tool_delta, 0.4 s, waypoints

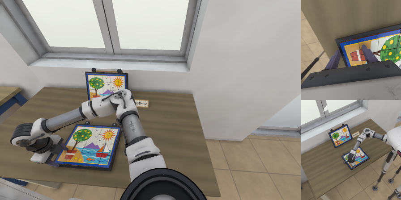R -448 606 202, 0 100 -1, 8 1 100, 66. Base. Camera 639, 0 71 70, 100 0 0

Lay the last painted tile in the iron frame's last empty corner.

R485495438499501500542 B500500500
